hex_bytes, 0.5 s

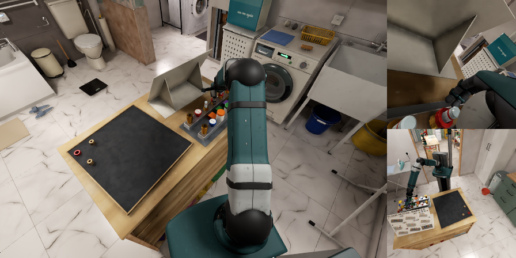R 118 690 770, 0 100 0, 1 0 100, 44, tips 15 17 124, 23 76 125, 6 76 125. Base. Head -18 52. Camera 778, 0 79 62, 100 0 0

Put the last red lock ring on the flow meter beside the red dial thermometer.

AE16305B27F58056D18D980180C80D800800800800800800800800800800800
